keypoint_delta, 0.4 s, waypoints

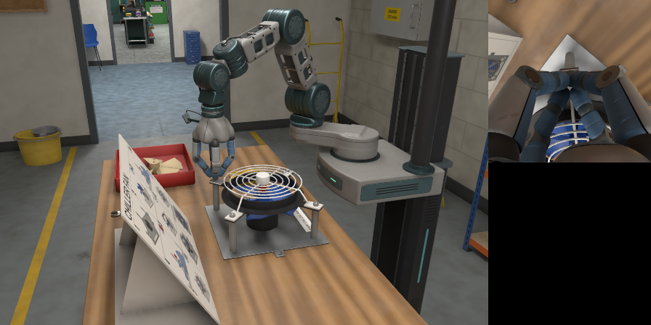R -84 471 1082, 0 100 0, 99 0 14, 6, tips 0 -13 158, 13 0 158, 0 13 158, -13 0 158. Base. Camera 597, 0 38 92, 100 1 0

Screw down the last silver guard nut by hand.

R500510500506500494494499505t500500500i498500500m500499499r500500499 B500500500
